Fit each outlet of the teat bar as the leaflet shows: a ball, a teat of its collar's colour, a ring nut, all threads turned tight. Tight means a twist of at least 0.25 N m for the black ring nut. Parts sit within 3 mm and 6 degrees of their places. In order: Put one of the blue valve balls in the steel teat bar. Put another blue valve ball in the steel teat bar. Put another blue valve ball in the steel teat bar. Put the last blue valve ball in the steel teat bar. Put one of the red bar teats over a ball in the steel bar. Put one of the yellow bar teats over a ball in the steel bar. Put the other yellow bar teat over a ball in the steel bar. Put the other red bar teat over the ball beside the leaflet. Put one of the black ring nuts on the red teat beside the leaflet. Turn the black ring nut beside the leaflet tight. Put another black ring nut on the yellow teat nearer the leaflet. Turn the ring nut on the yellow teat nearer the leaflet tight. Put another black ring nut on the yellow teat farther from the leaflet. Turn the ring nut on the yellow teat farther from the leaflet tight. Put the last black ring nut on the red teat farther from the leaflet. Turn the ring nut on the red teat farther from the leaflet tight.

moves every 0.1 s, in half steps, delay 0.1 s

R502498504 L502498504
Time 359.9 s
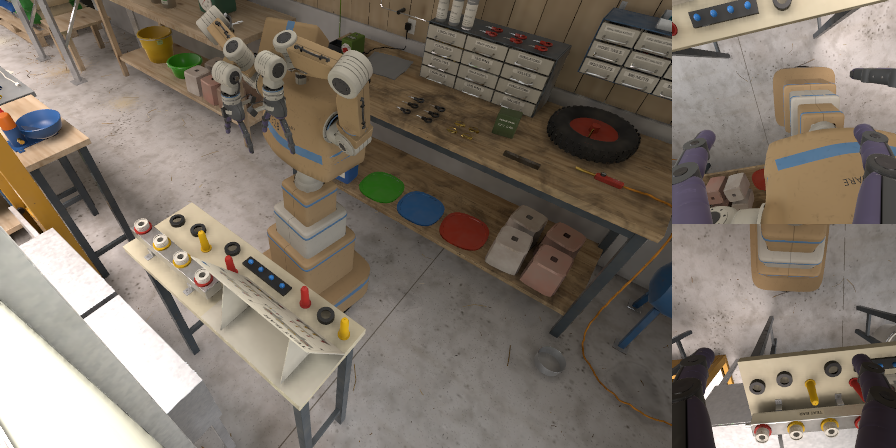C548 R419706528500600500567500425126t500426646i500574647e402632583 L457686503500600500434500575126t500575646i500426647e511624487

R502496504 L502496504
R500488502e497496494 L502488502e494492497
R500478502e493490489 L500478502e492482495
R502470502e491480489 L500470504e492472495
R502462504e493472491 L502462504e492466495
R502454504e497466492 L502452504e494460501
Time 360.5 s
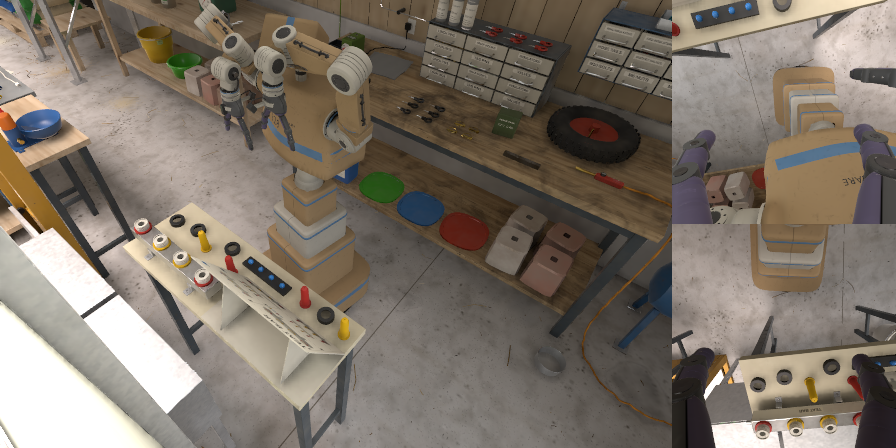C548 R419701528500600500566500425126t500426646i500574647e401628581 L457682503500600500434500575126t500575646i500426647e510619487

R500446504e503462494 L500446504e497454510
R500444502e505460494 L500444502e498452514
R502452504e501464494 L502452504e497456506
R502456502e497464494 L502456502e498458500
R500458502e497464494 L500458502e498460498
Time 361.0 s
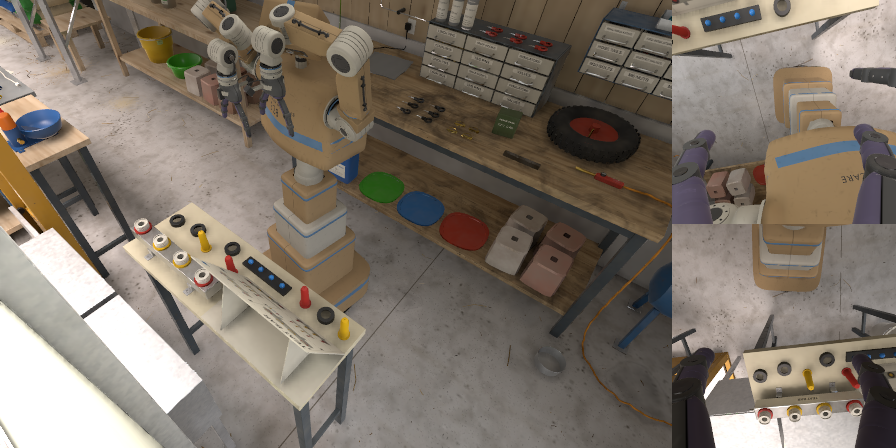C548 R419687528500600500566500425126t500426646i500574647e401618580 L457668503500600500434500575126t500575646i500426647e510607489

R500456502e498462496 L500456502e498458502
R502458504e496464496 L502458504e498458500
R502456504e498462496 L502456504e498458500
R502454504e500460498 L502454504e498458502
R500456504e500460498 L500456504e496458502
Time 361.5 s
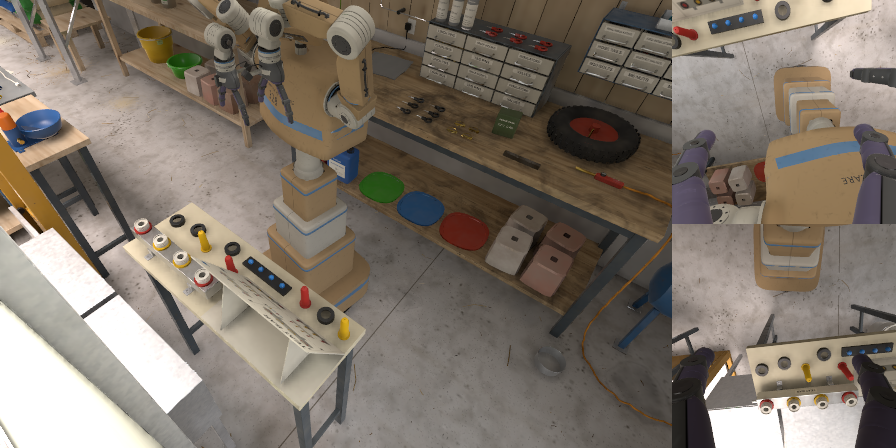C548 R419677528500600500567500425126t500426646i500574647e401610579 L457658503500600500434500575126t500575646i500426647e510598489

R500460504e498462498 L500458504e496460498
R500458502e500460498 L500458502e498460500
R502452502e502458500 L502454502e500456502
R502458504e500460498 L502458504e496460498
R502460504e498460500 L502458504e496460498
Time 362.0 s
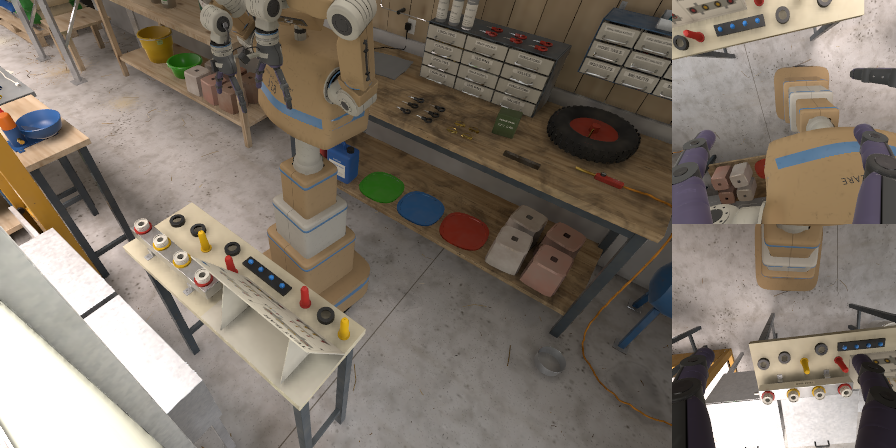C548 R419665528500600500566500425126t500426646i500574647e401596579 L457646503500600500434500575126t500575646i500426647e510584489

R500456504e500458500 L502454504e498458502
R500454504e500458498 L502454504e498458500
R502454504e500458498 L500456504e496458500
R502458502e500460498 L500460504e496460498
R502454502e500458498 L502454504e498458502
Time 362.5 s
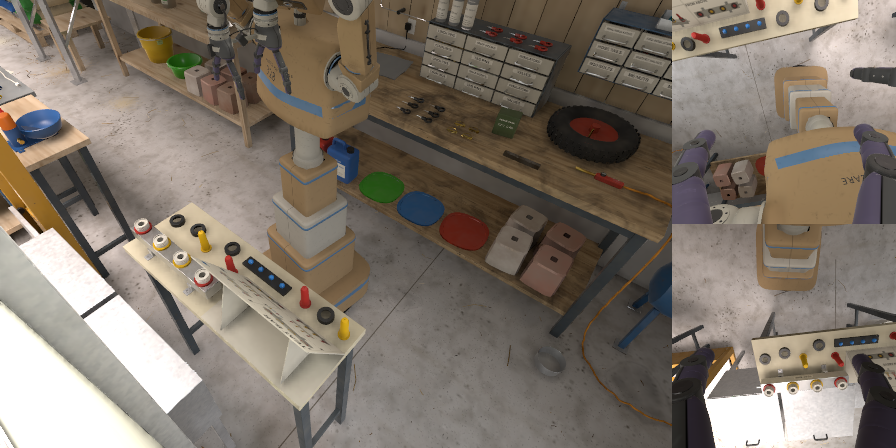C548 R419655528500600500566500425126t500426646i500574647e401587579 L457636503500600500434500575126t500575646i500426647e510575489

R502458504e498460498 L502456504e498460500
R502460504e498460500 L502458504e496460498
R500464504e494462497 L502464504e495462489
R500474504e492470497 L500474502e495470487
R500484504e494484497 L500484502e497482494
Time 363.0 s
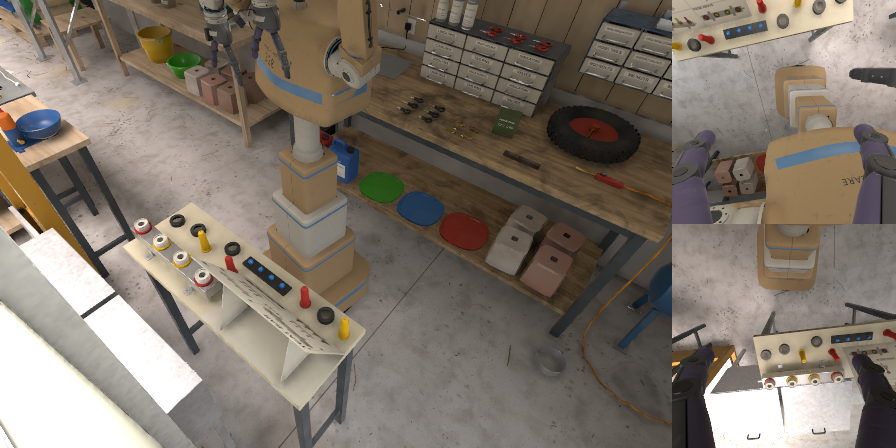C548 R419644528500600500566500425126t500426646i500574647e400576579 L457625503500600500434500575126t500575646i500426647e510564488

hold
hold
hold
hold
hold
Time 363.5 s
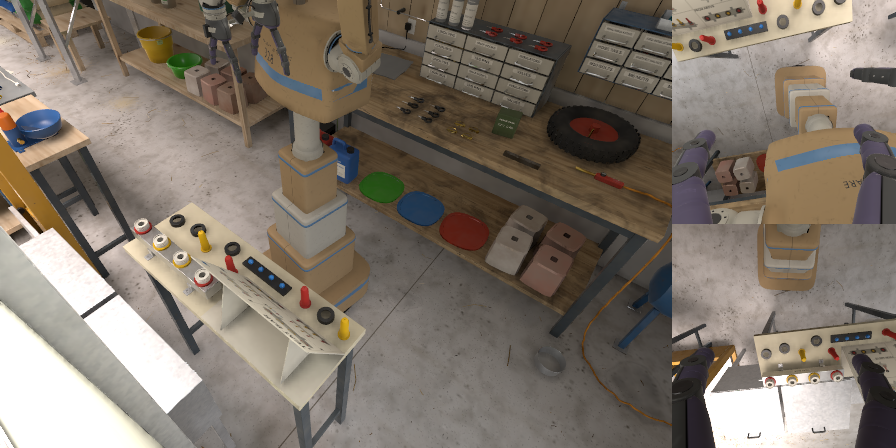C548 R419643528500600500566500425126t500426646i500574647e399574579 L457623503500600500434500575126t500575646i500426647e510562487

B500501501
B502503506
B505507515
B509512525
B512517534
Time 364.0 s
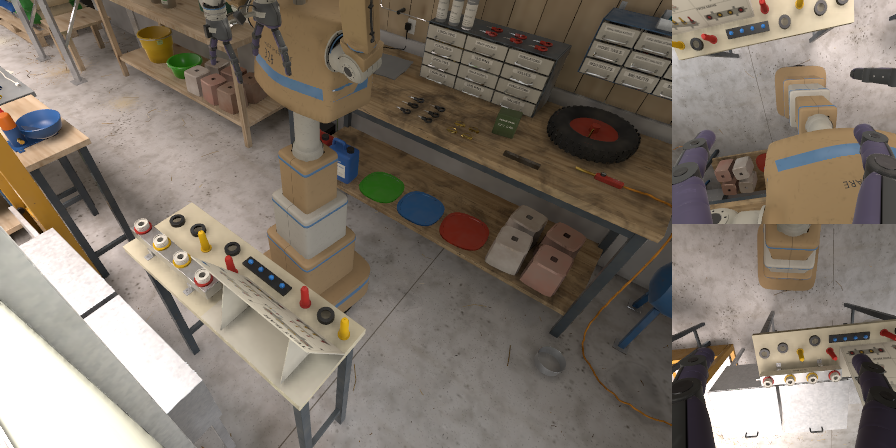C548 R420642524500600500569500427126t500426646i500574647e400574572 L459623501500600500431500573126t500575646i500426647e513562485

B514521542
B516525551
B518529558
B521532564
B523535570
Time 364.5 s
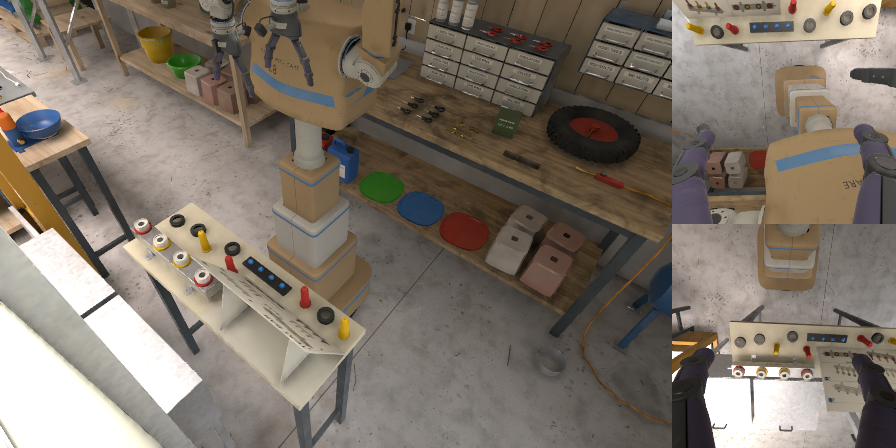C548 R431643502500600500579500439126t500426646i500574647e403574549 L473623485500600500421500561126t500575646i500426647e528562479

B524538576
B524540578
B525542582
B525541581
B526541582
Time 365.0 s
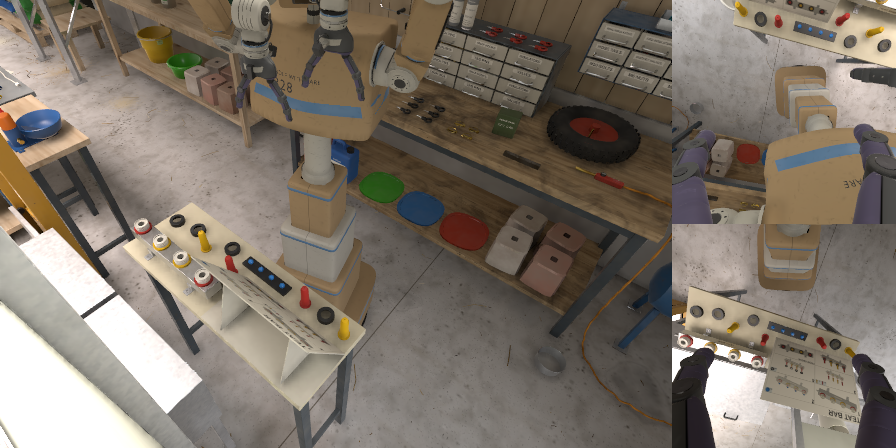C548 R461643466500600500594500467126t500426646i500574647e423574497 L506623462500600500406500534126t500575646i500426647e564562475

B525541580
R497498506 B525541580
B524538576
B522535571
B521534568
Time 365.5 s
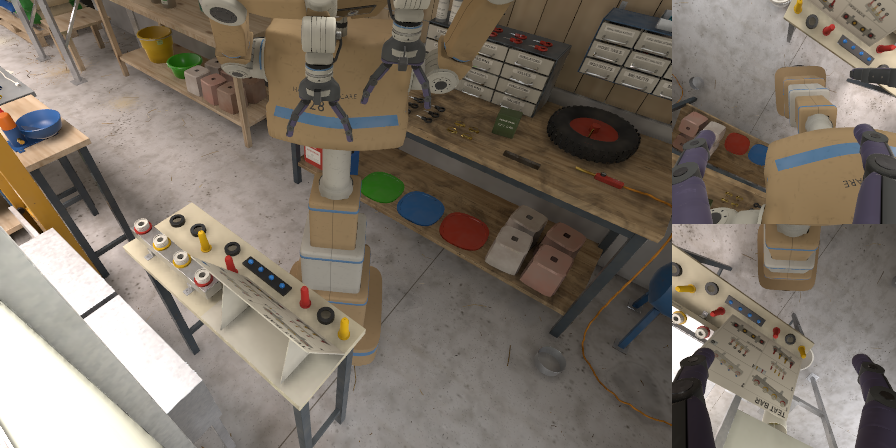C548 R499642443500600500600500495126t500426646i500574647e452574462 L543623452500600500400500505126t500575646i500426647e594562480

B519530560
B518527553
B515522544
B512518536
B509513527
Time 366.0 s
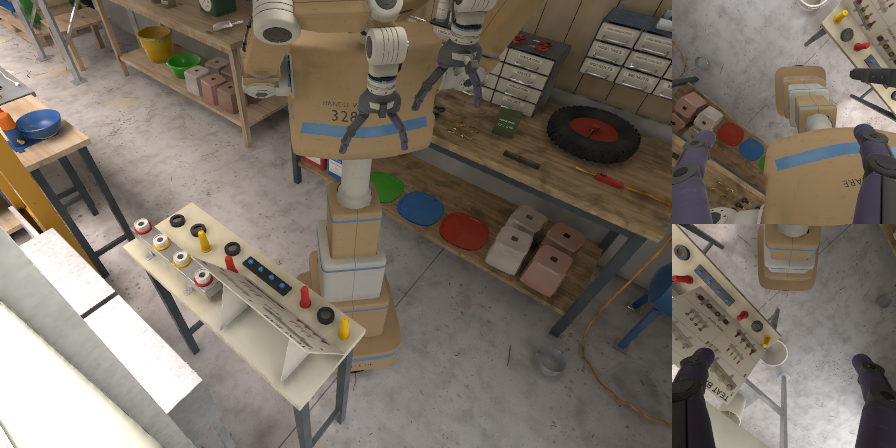C548 R526642434500600500599500514126t500426646i500574647e472574446 L568623451500600500401500486126t500575646i500426647e609562487

B506509518
B503504509
hold
hold
hold
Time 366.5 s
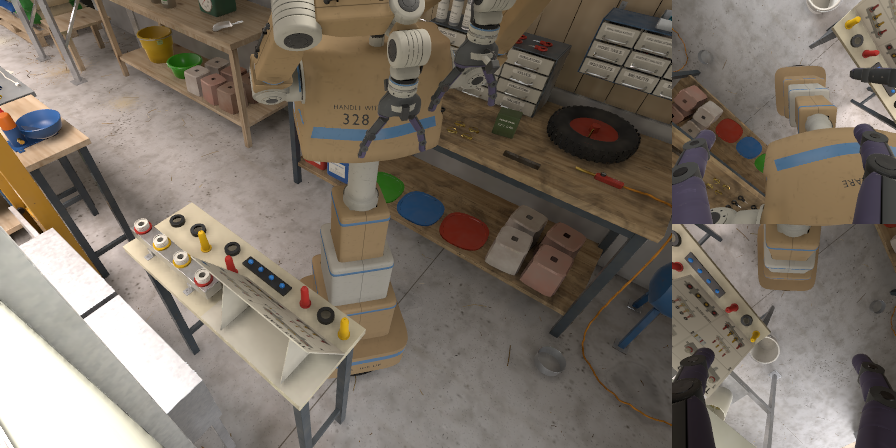C548 R534642432500600500598500520126t500426646i500574647e480574441 L575623452500600500402500480126t500575646i500426647e615562490

hold
hold
hold
hold
hold
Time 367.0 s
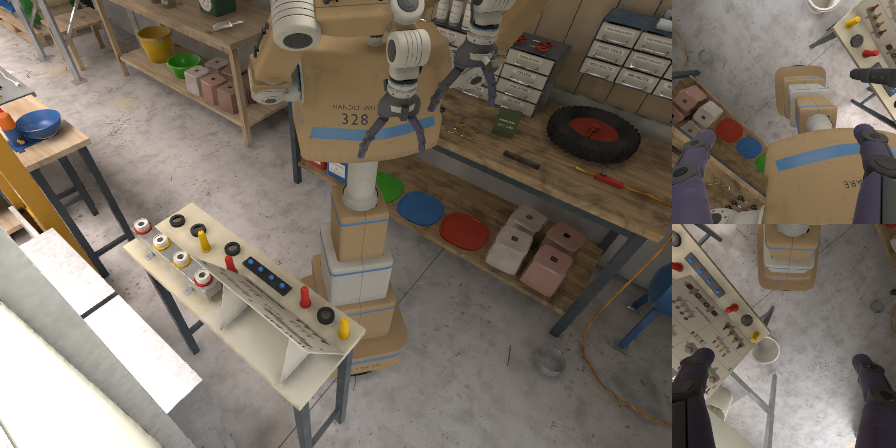C548 R534642432500600500598500520126t500426646i500574647e480574441 L575623452500600500402500480126t500575646i500426647e615562490

R488510501500494500500t500509500i500491500e489500493
R478526498500488500500t500512500i500488500e473502485
R463548490500484498500t500511500i500489500e456504477
R447568486500484498500t500508499i500490499e445508472
R437582487500482500500t500506500i500489500e444520462
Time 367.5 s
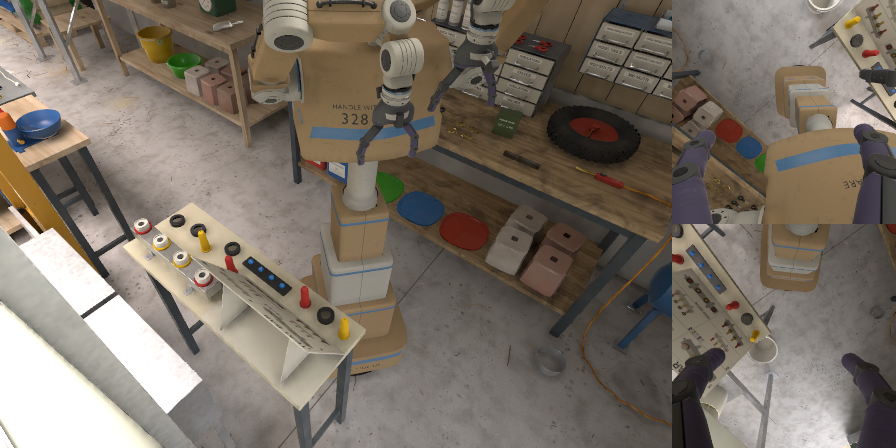C548 R529650430500600500596500529106t500438646i500561647e472575437 L575623452500600500402500480126t500575646i500426647e615562490

R433586491500482500500t500505500i500489500e449532454
R432584493500482500500t500506500i500488500e451542450
R432586495500482500500t500507500i500489500e451552448
R432586495500482500500t500508500i500489500e454552457
R430586498500480500500t500508500i500488500
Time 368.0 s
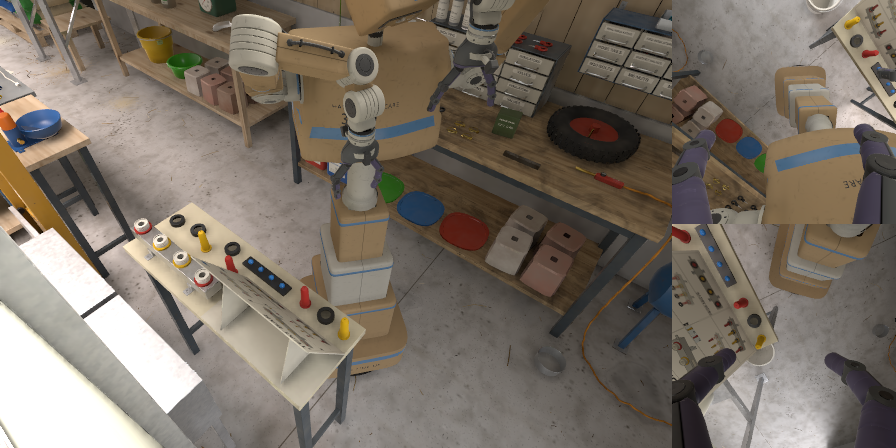C548 R514672427500600500590500543081t500447646i500545647e461583426 L575623452500600500402500480126t500575646i500426647e615562490

R429582502498482500500t500508500i500488500
R429580504498482500500t500508500i500488500
R429580508500482500500t500508500i500488500
R428580510500482500500t500511500i500489500
R426578514500482502500t500512500i500494500
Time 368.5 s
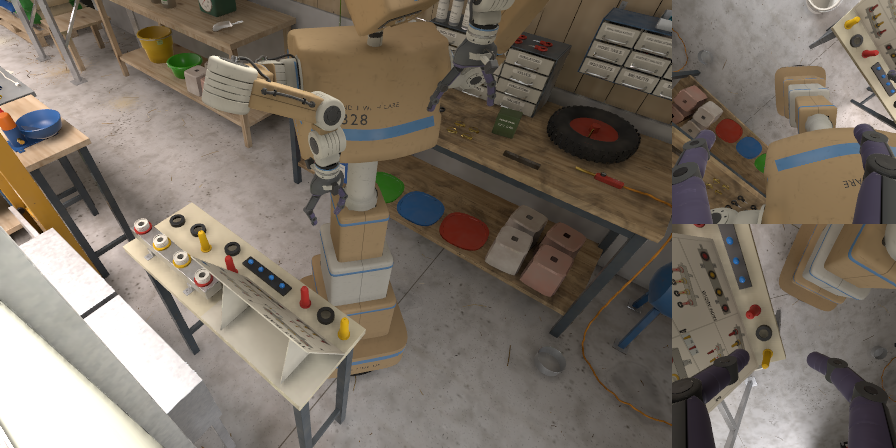C548 R495695427501600500582499558051t500460646i500528647e449598418 L575623452500600500402500480126t500575646i500426647e615562490

R424578518498482502500t500512500i500496500e451560489
R423576522498482500500t500506500e444562496
R425572524500482500500t500506498i500489496e429576504
R424570528500482500500t500505500i500499500e420588515
R422570532498482502500t500506499i500494498e410596532
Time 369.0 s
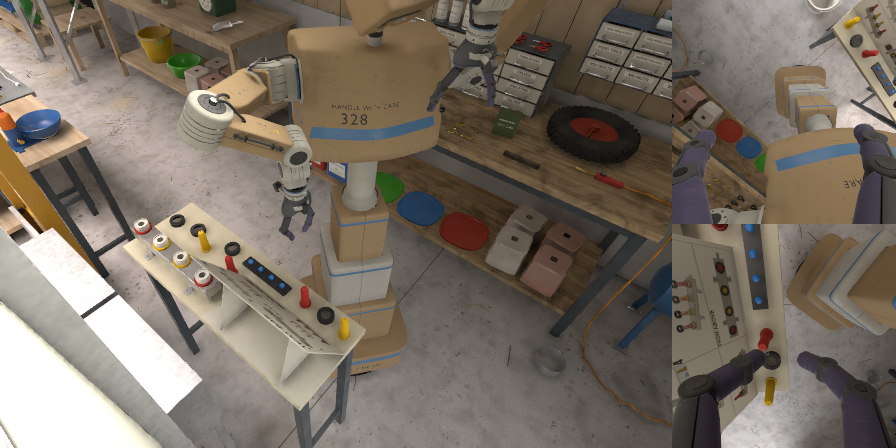C548 R475716431501600501571499571027t500475646i500518646e433616415 L574623452500600500402500480126t500575646i500426647e615562490

R420570535498480500500t500502501i500505502e404590552
R424568536498480500500i500504501e402578568
R426568534498482500500e411564581
R428570534500482502500e423548582
R428572534500480500500e434538587
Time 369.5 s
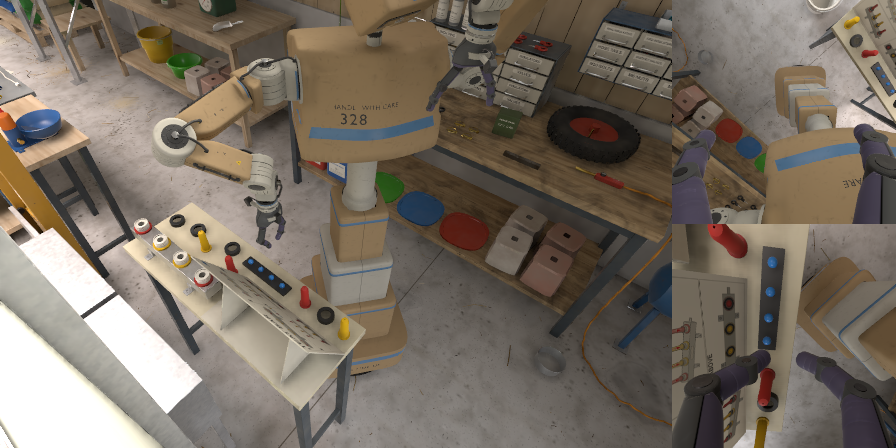C548 R451738440501600500556499583024t500479646i500520647e404641434 L574623452500600500402500480126t500575646i500426647e615561490

R428574532498480500500
R434572531498480500500
R445568526498480500500
R458562519498480500500e489522529
R472550515498482500500
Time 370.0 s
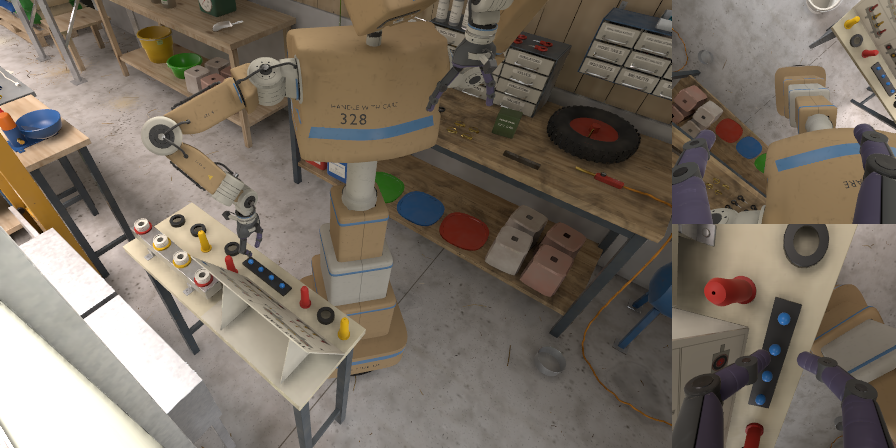C548 R433759448500600501540500591024t500479646i500520647e395647449 L574623452500600500402500480126t500575646i500426647e615562490

R487534509498486498500
R497520506500490498500
R500508504500494500500
hold
hold
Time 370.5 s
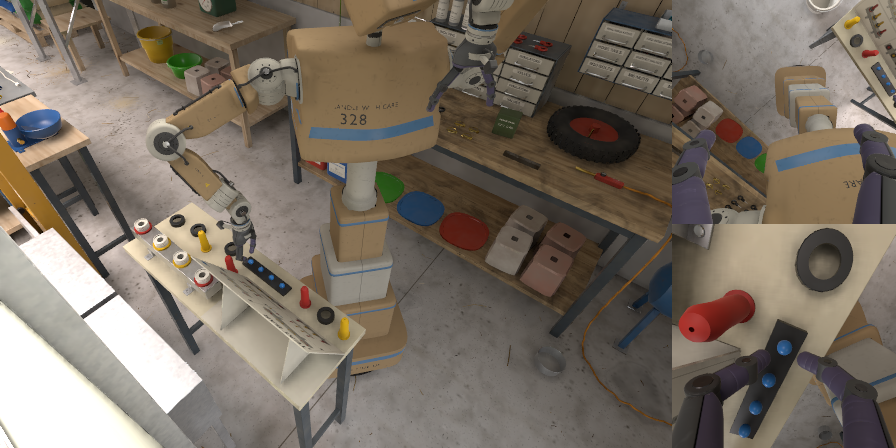C548 R430766449500600501531499595024t500479646i500520647e396650449 L574623452500600500402500480126t500575646i500426647e615562490

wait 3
R504494502
hold
R504496502
hold
hold
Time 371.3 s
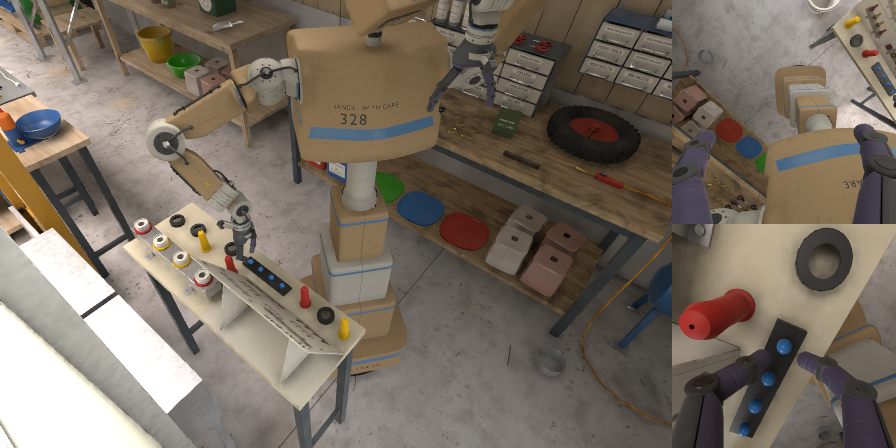C548 R431765449500600500531500595024t500479646i500520647e396650449 L574623452500600500402500480126t500575646i500426647e615562490

R504508502
R506518503
R504526502
R502528502
R502520502
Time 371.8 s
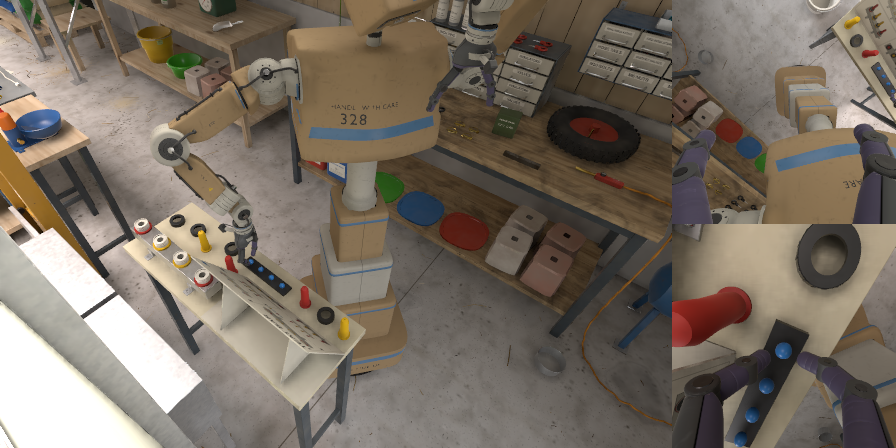C548 R431771450500600501531499595024t500479646i500520647e398654448 L574623452500600500402500480126t500575646i500426647e615562490

R502510502
R500504502
R502500502
hold
hold
hold
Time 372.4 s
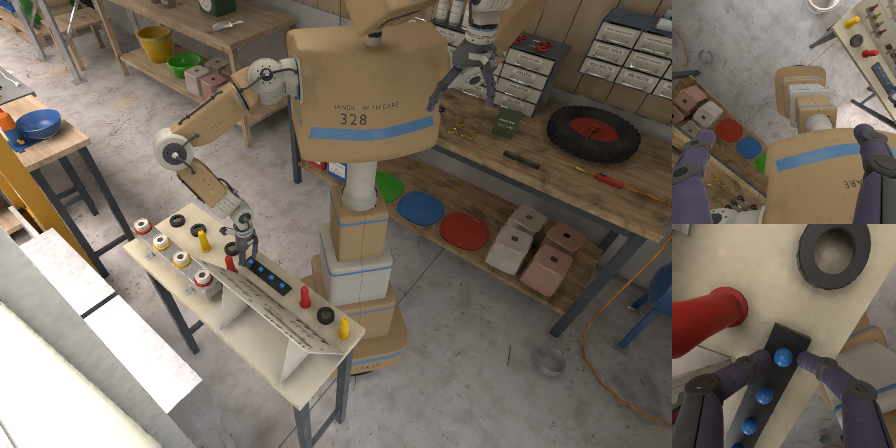C548 R431773449500600500531500595024t500479646i500520647e399655447 L574623452500600500402500480126t500575646i500426647e615562490

Re494504513
Re489510529
Re486510533
Re488512533
Re490512533
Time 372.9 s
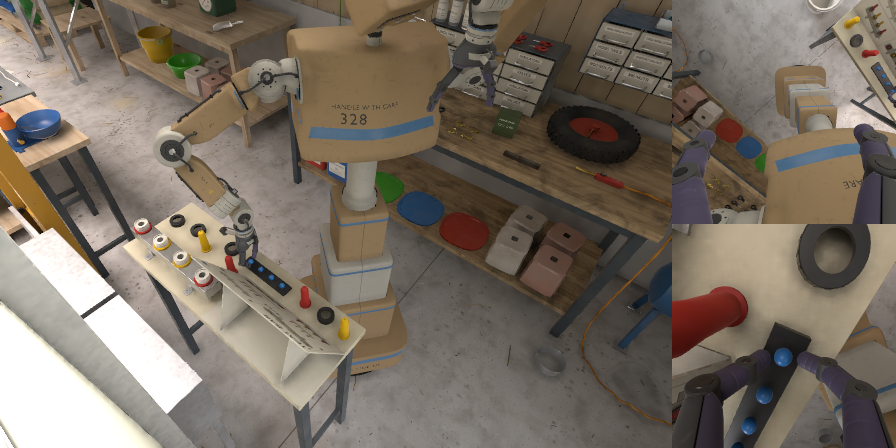C548 R431773449500600500531500595024t500479646i500520647e397657452 L574623452500600500402500480126t500575646i500426647e615562490

Re493512531
Re493512529
Re495514530
Re495512530
Re496514532
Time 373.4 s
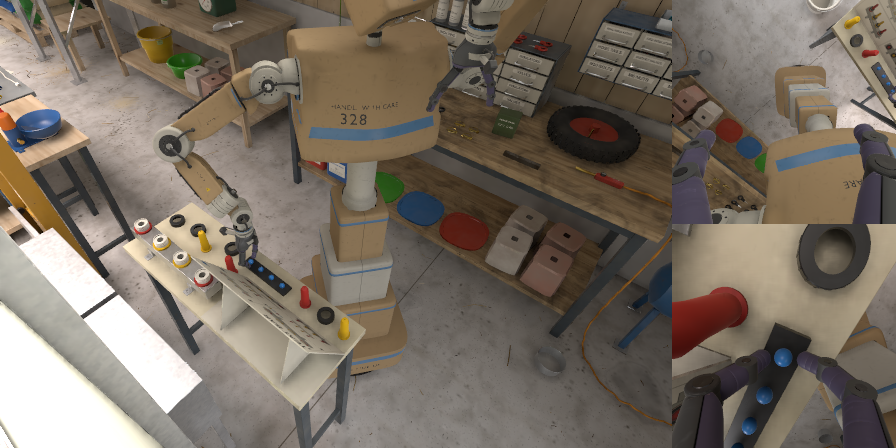C548 R431773450500600501531499595024t500479646i500520647e395661462 L574623452500600500402500480126t500575646i500426647e615562490

Re498516532
Re500516534
Re502518536
Rt500505500i500495500e502518534
Rt500506500
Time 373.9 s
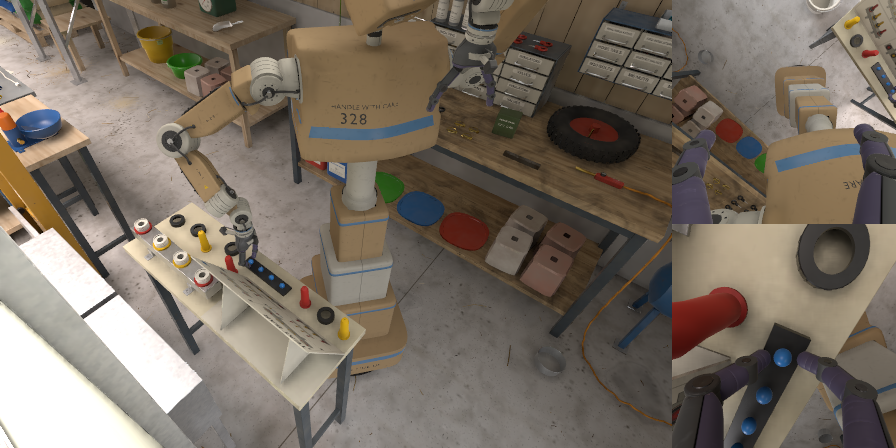C548 R431773450500600501531499595022t500480646i500519647e395665471 L574623452500600500402500480126t500575646i500426647e615562490

Rt500506500i500495500
Rt500506500i500495500
Rt500502499i500498499
Rt500504498i500493497
Rt500505497i500491496
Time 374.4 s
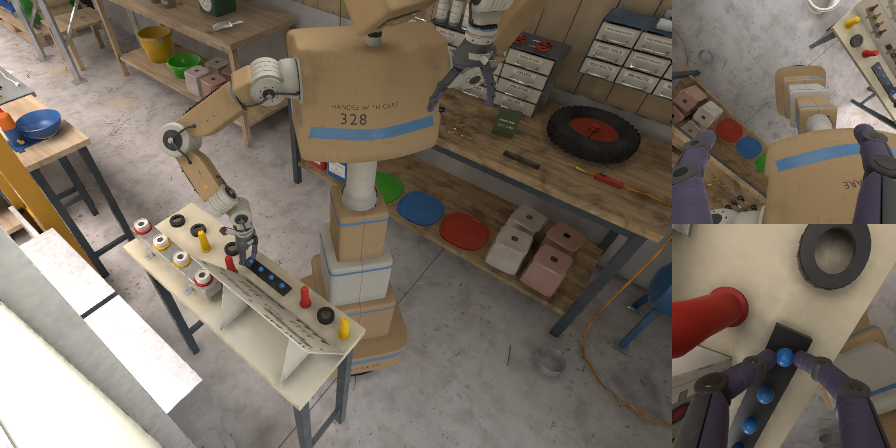C548 R431773449500600500531500595014t500485647i500516647e395665472 L574623452500600500402500480126t500575646i500426647e615562490

Rt500506498i500491497
R502494502t500506498
R502484502
R500470502
R491444505
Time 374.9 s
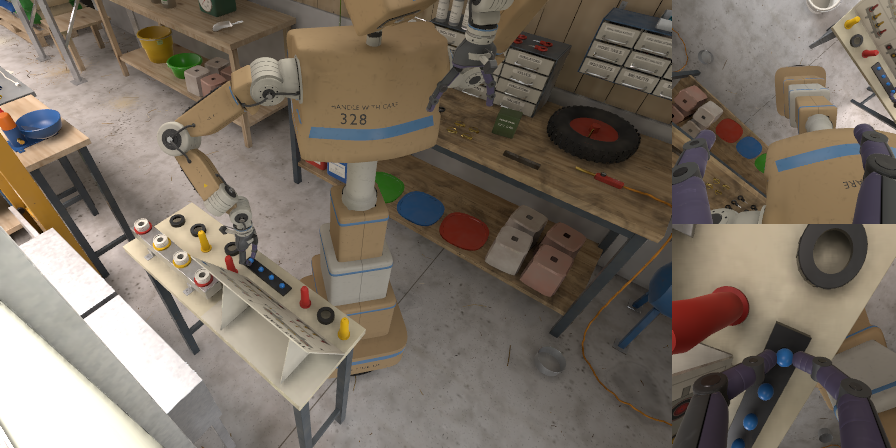C548 R431771449500600500531500595013t500486646i500515646e394665471 L574623452500600500402500480126t500575646i500426647e615562490

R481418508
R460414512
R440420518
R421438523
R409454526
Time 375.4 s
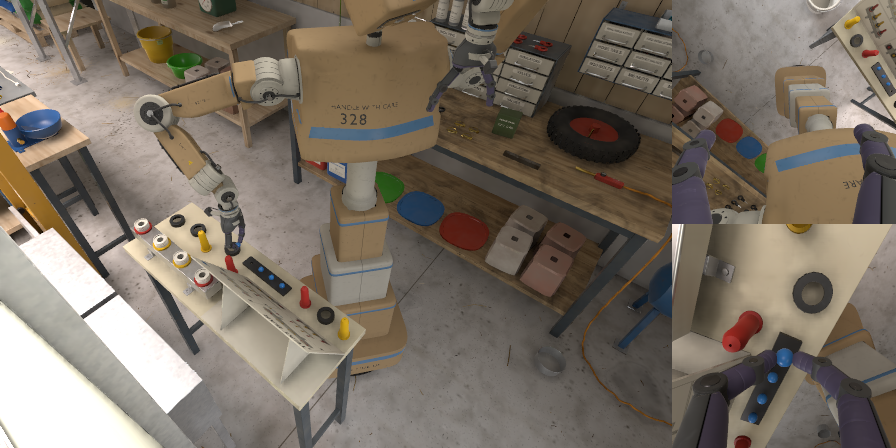C548 R421752452500600500531500595013t500486646i500515646e387643468 L574623452500600500402500480126t500575646i500426647e615562490

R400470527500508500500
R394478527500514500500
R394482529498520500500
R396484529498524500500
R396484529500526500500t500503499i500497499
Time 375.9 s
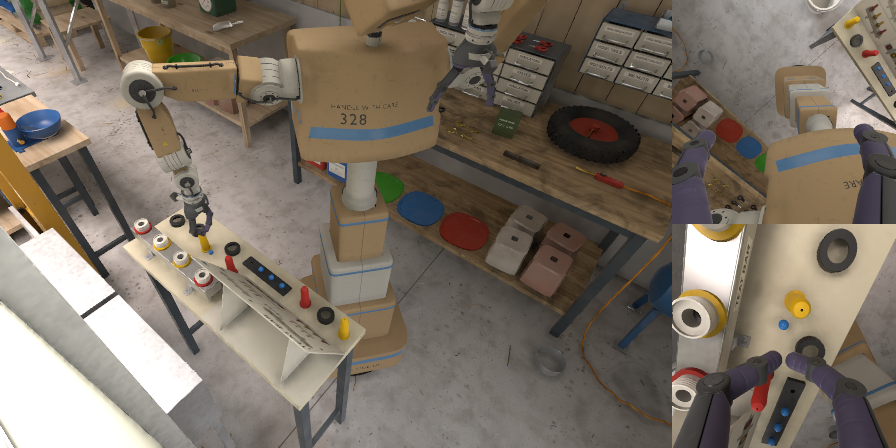C548 R390745459500600500544500590000t500491644i500508644e388618461 L574623452500600500402500480126t500575646i500426647e615562490

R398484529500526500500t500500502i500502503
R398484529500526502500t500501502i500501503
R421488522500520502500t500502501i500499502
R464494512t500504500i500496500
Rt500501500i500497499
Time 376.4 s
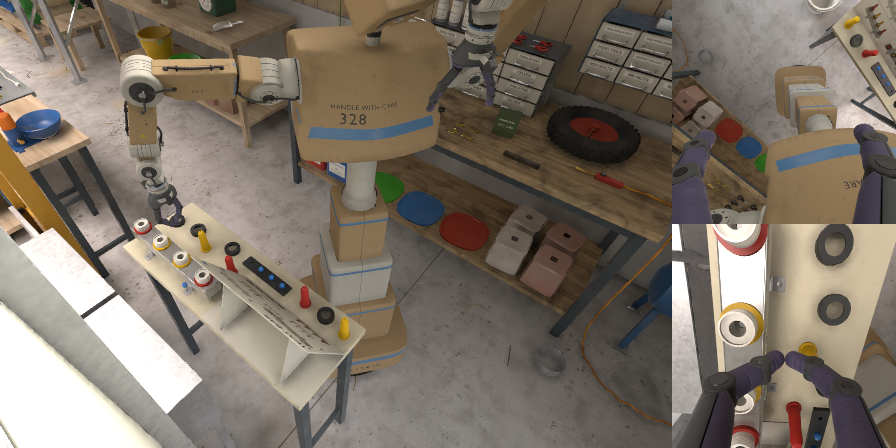C548 R368743465500600500560499580000t500493646i500508647e388619462 L574623452500600500402500480126t500575646i500426647e615562490

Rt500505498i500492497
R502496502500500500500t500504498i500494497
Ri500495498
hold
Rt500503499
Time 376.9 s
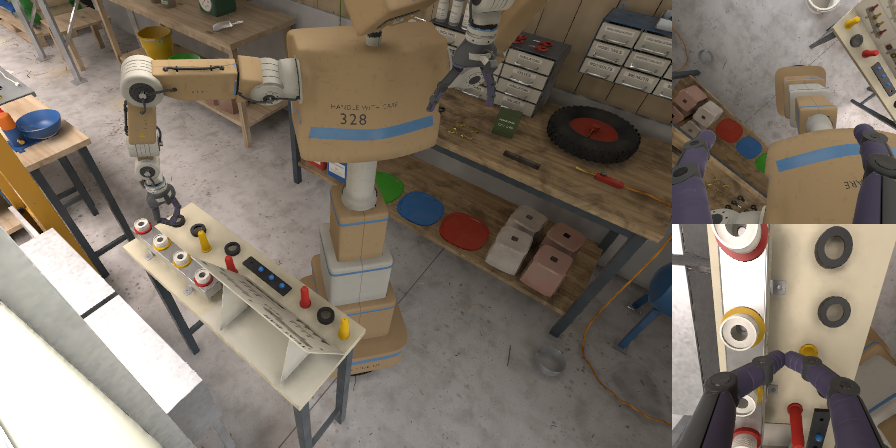C548 R368743465500600501560499580000t500494646i500507646e388619462 L574623452500600500402500480126t500575646i500426647e615562490

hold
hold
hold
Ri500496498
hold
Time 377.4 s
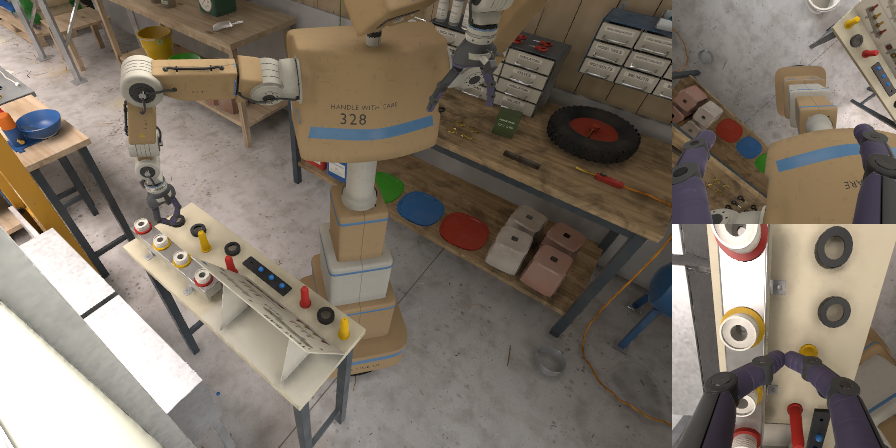C548 R368743465500600501560499580000t500494646i500507646e387619462 L574623452500600500402500480126t500575646i500426647e615562490

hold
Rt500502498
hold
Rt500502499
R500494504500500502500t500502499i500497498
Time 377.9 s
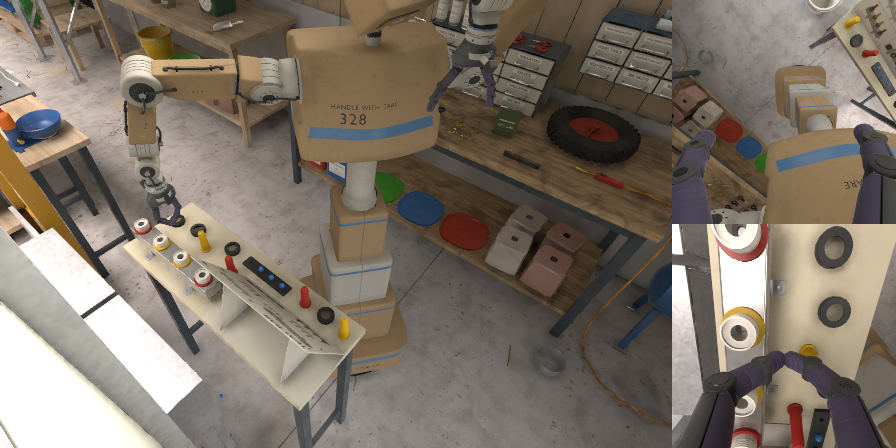C548 R368743465500600501560499580000t500493645i500507646e387619462 L574623452500600500402500480126t500575646i500426647e615562490

R491486507497498506500t500496500i500503500
R478474514495496510500t500488501i500511501
R457460523494496513500t500486501i500514501
R440450532494496513500
R427448538492496515500
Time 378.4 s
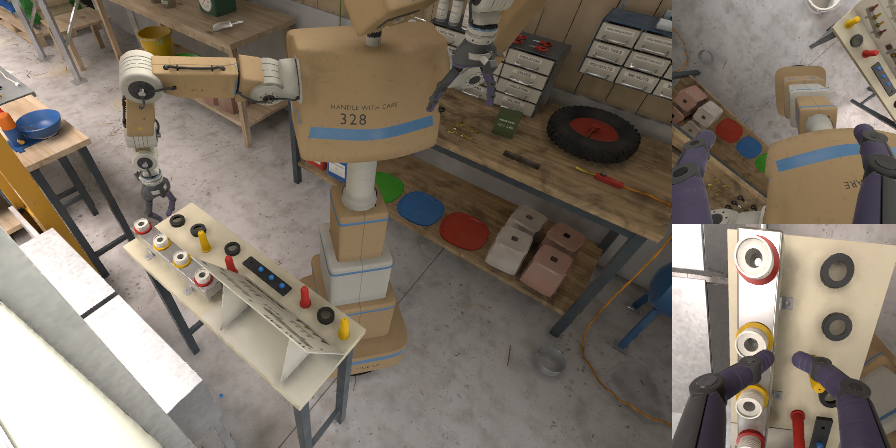C548 R361737468493600497558507581020t500481646i500517647e388616462 L574623452500600500402500480126t500575646i500426647e615562490

R421450542492496515500t500499500i500502500
R419454541492496515500
R417456543494496515500
R417458545494496515500
R415460545492496517500
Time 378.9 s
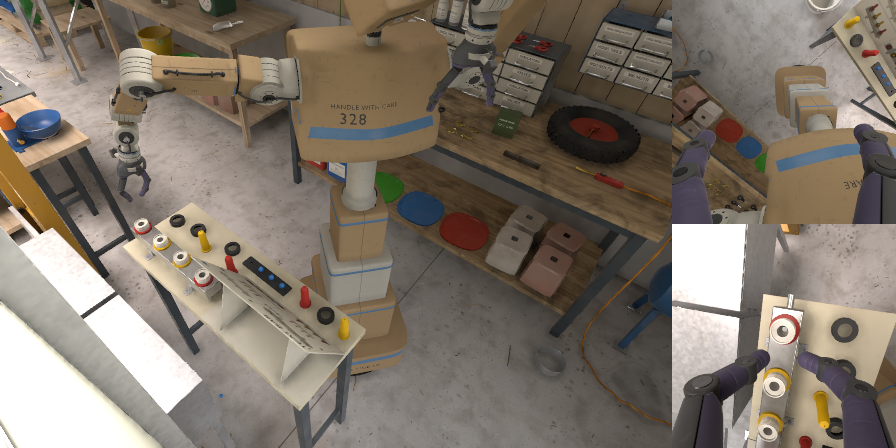C548 R338724478479597491553519583025t500479646i500521647e387616465 L574623452500600500402500480126t500575646i500426647e615562490

R415462545492496517500
R415462545494496517500
R421466542494496517500
R434472533492494515500
R451480529492494515500
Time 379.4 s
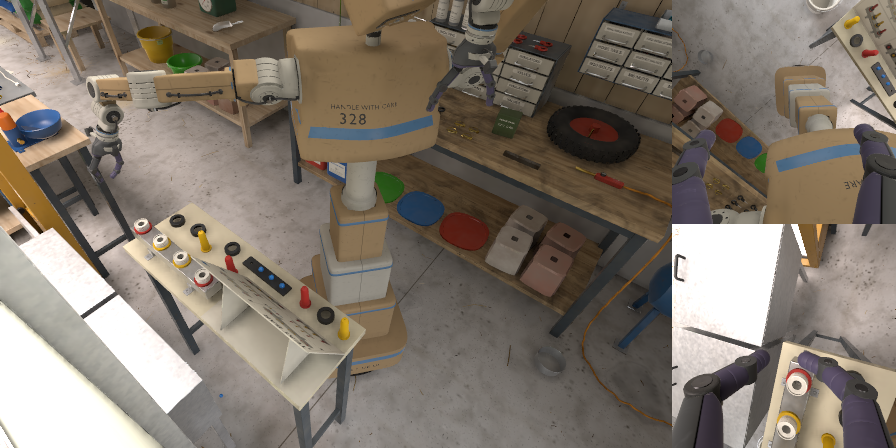C548 R315715489466593485546531583025t500479646i500521647e384630475 L574623452500600500402500480126t500575646i500426647e615562490

R465484524493496513500
R474484517493498513500
R487488511495498510500
hold
hold
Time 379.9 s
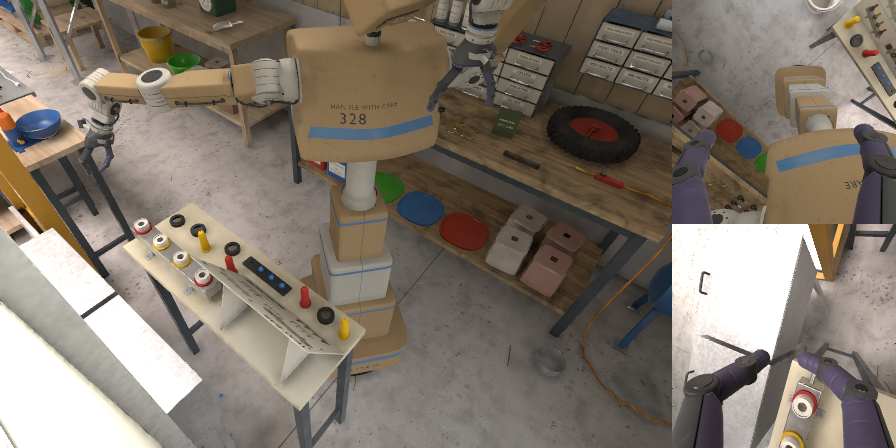C548 R307712493459589479540539583025t500479646i500521647e384638487 L574623452500600500402500480126t500575646i500426647e615562490

R502496500500500502500
hold
hold
R513500509502504502500
R528504519504510502500
